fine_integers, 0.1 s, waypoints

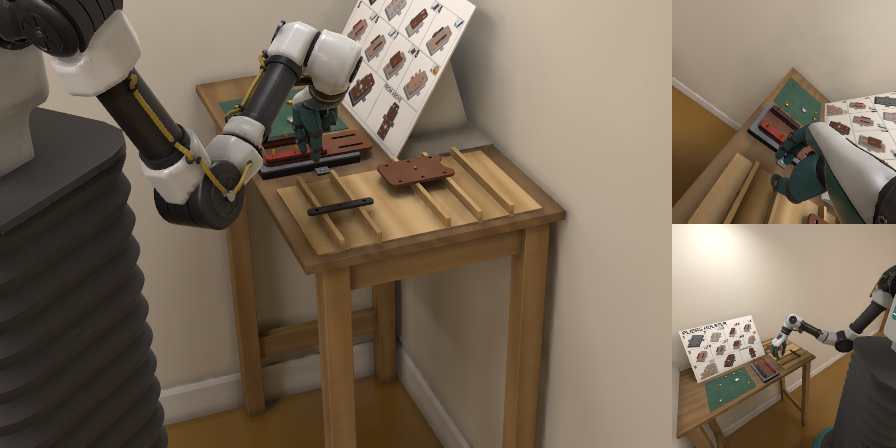R 504 -202 65, 2 0 -100, 66 75 1, 21, tips 15 29 124, 24 64 125, 6 65 126, -10 40 66, -21 40 59. Base. Camera -885 -1052 851, 75 44 -50, 48 -87 -4
50351,-20157,6530,11071,29225,96,2070,1533,2897,12438,2402,6439,12509,596,6496,12568,-985,4025,6577,-2120,3960,5907,0,0,0

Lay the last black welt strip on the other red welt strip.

45831,-26282,6555,10900,29283,238,2021,1553,2915,12441,2411,6468,12508,595,6418,12569,-989,4031,6553,-2167,3968,5858,27,61,-1
